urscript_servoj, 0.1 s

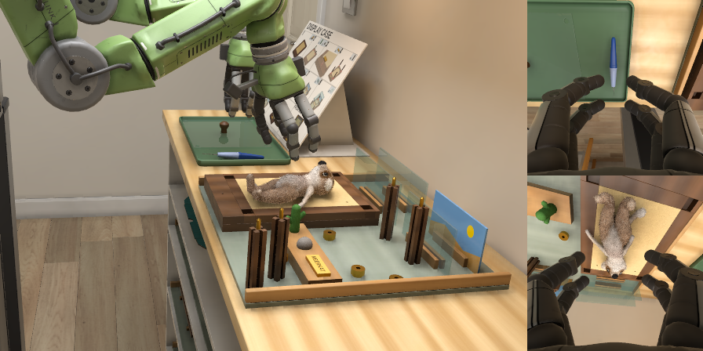R joints -14 -30 42 106 137 124 46, 418 -110 144, 30 8 -95, -26 96 0, 74, tips 18 -45 147, 18 45 147, -18 45 146, -18 -45 147. L joints -1 -43 79 67 132 132 -138, 392 193 123, -2 0 -100, -1 -100 0, 27, tips 18 21 146, 18 -22 147, -18 -22 147, -18 22 147. Torso joints 841. Base. Camera 115 -1106 455, 24 91 -34, 97 -23 7
servoj([-0.2484, -0.5271, 0.7258, 1.8520, 2.3947, 2.1598, 0.8027]) # right
rq_move(105) # right
set_thumb([0.018, -0.045, 0.147]) # right
set_index([0.018, 0.045, 0.147]) # right
set_middle([-0.018, 0.045, 0.146]) # right
set_ring([-0.018, -0.045, 0.147]) # right
servoj([-0.0141, -0.7580, 1.3839, 1.1738, 2.3025, 2.2986, -2.4051]) # left
rq_move(201) # left
set_thumb([0.018, 0.021, 0.146]) # left
set_index([0.018, -0.022, 0.147]) # left
set_middle([-0.018, -0.022, 0.147]) # left
set_ring([-0.018, 0.022, 0.147]) # left
set_torso([0.841])
set_base([0.000, 0.000, 0.0000])

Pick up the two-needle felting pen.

servoj([-0.2478, -0.5248, 0.7256, 1.8494, 2.3950, 2.1599, 0.8021]) # right
set_thumb([0.018, -0.046, 0.146]) # right
set_middle([-0.018, 0.045, 0.147]) # right
servoj([-0.0102, -0.7305, 1.3067, 1.1788, 2.3500, 2.2259, -2.3578]) # left
set_thumb([0.018, 0.021, 0.147]) # left
set_base([0.000, 0.000, -0.0001])
